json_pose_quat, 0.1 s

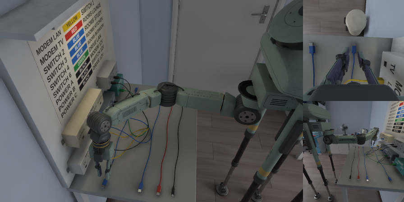R 803 315 66, -1 25 -97, 100 3 0, 24. Base. Camera 530 758 894, 12 -74 -67, -99 -16 0
{"arm": {"position": [0.803, 0.315, 0.066], "rotation": [0.093, -0.689, -0.713, -0.088], "gripper": 0.024}, "base": [0.000, 0.000, 0.000]}

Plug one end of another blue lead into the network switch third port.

{"arm": {"position": [0.803, 0.313, 0.040], "rotation": [0.091, -0.705, -0.698, -0.090]}}
